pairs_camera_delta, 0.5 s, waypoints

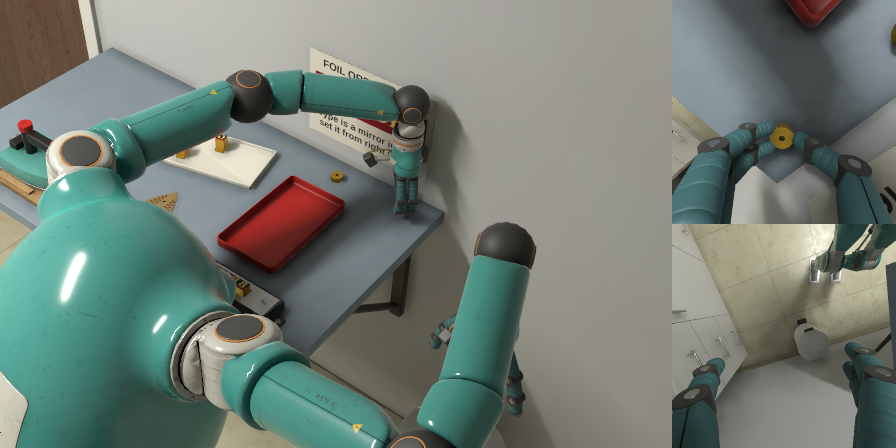R 198 204 1232, -3 73 68, -61 -56 57, 126, tips 0 -75 146, 12 74 147, -12 74 147. L 131 -46 1772, -3 73 68, -13 -68 73, 17, tips 0 17 145, 12 -18 146, -12 -16 147. Base. Camera 1207, 3 -73 -68

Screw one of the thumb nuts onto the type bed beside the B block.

R: position x=+0 y=+0 z=+0 | L: position x=+0 y=-5 z=-4 rotation rx=+0.0 ry=+0.0 rz=+0.1 grip=-15 thumb thumb_x=+0 thumb_y=-9 thumb_z=-3 index index_x=+0 index_y=+7 index_z=-2 middle middle_x=+0 middle_y=+8 middle_z=-3
